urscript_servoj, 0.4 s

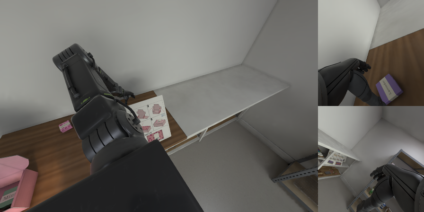R joints -43 20 27 131 74 -31 -44, 356 -310 1011, 55 15 -82, 79 22 57, 73, tips 13 -4 105, 18 82 105, 3 82 105, -10 83 102, -23 80 90. L joints 27 107 -97 82 63 13 56, 210 705 969, 0 0 -100, -84 -54 0, 81, tips 12 11 103, 18 -89 104, 3 -90 105, -11 -90 102, -23 -88 86. Torso joints 868. Base. Head 59 46. Camera 92 71 1539, 36 59 -72, 86 -52 0
servoj([-0.7434, 0.3429, 0.4662, 2.2855, 1.2833, -0.5352, -0.7720]) # right
rq_move(23) # right
set_thumb([0.013, -0.004, 0.105]) # right
set_index([0.018, 0.082, 0.105]) # right
set_middle([0.003, 0.082, 0.105]) # right
set_ring([-0.010, 0.083, 0.102]) # right
set_little([-0.023, 0.080, 0.090]) # right
servoj([0.4739, 1.8726, -1.6889, 1.4323, 1.1064, 0.2298, 0.9824]) # left
rq_move(0) # left
set_thumb([0.012, 0.011, 0.103]) # left
set_index([0.018, -0.089, 0.104]) # left
set_middle([0.003, -0.090, 0.105]) # left
set_ring([-0.011, -0.090, 0.102]) # left
set_little([-0.023, -0.088, 0.086]) # left
set_torso([0.868])
set_base([0.000, 0.000, 0.0000])
set_head([1.0290, 0.8018])

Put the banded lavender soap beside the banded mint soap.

servoj([-0.7424, 0.3420, 0.4655, 2.2867, 1.2792, -0.5363, -0.7690]) # right
set_index([0.018, 0.083, 0.105]) # right
set_middle([0.003, 0.083, 0.105]) # right
set_ring([-0.011, 0.083, 0.102]) # right
set_little([-0.024, 0.083, 0.088]) # right
servoj([0.5439, 1.7783, -1.7824, 1.3510, 1.1959, 0.2497, 0.8896]) # left
set_base([0.000, 0.000, -0.0001])
set_head([1.0272, 0.8022])
